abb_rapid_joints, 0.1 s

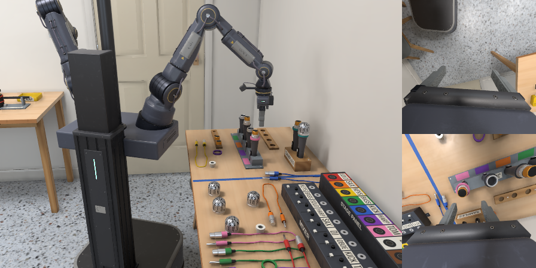R joints 30 19 -55 100 16 50 -7, 158 -601 194, 0 0 -100, 99 13 0, 58. L joints 24 3 -5 105 -19 63 -22, 336 428 287, 0 0 -100, 0 100 0, 110. Torso joints 536. Base. Camera -1307 -731 734, 89 24 -38, 26 -96 0
T_ROB_R: MoveAbsJ [30.3,18.7,-54.8,99.8,16.2,49.6,-7.1], vmax, fine, tool0;
T_ROB_R: g_MoveTo 58.0;
T_ROB_L: MoveAbsJ [24.2,3.2,-4.9,104.8,-19.3,63.4,-21.7], vmax, fine, tool0;
T_ROB_L: g_MoveTo 110.0;
Set_torso [535.7];
Set_base [0.0,0.0,0.0];

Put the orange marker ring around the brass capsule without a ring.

T_ROB_R: MoveAbsJ [34.7,25.9,-50.5,88.2,19.5,55.5,-10.2], vmax, fine, tool0;
T_ROB_L: MoveAbsJ [24.2,3.2,-4.9,104.7,-19.2,63.4,-21.7], vmax, fine, tool0;
Set_base [-0.1,-0.1,0.0];
